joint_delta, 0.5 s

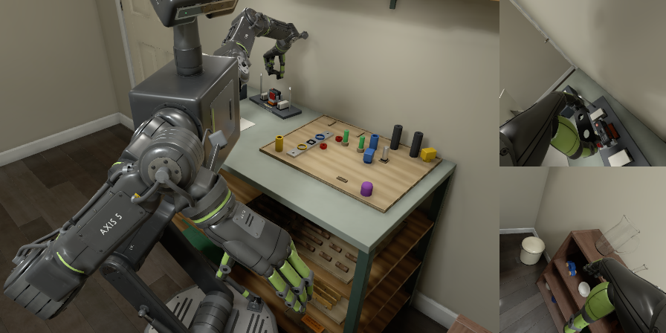R joints -34 75 79 119 90 -99 15, 314 -460 359, 0 0 -100, 100 0 0, 96, tips 15 -12 123, 21 106 124, 4 106 125, -13 107 122, -28 104 102. L joints 32 106 -80 46 95 -64 90, 37 869 170, 1 -1 -100, 77 -64 1, 65, tips 15 -7 125, 23 -87 125, 6 -87 125, -10 -43 56, -22 -42 51. Torso joints 441. Base. Camera 406 -826 801, -24 80 -55, 96 27 -1

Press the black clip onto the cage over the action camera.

L506439423458536558518485t503458491i499522497m500521495r500500500l501500500 B500500500
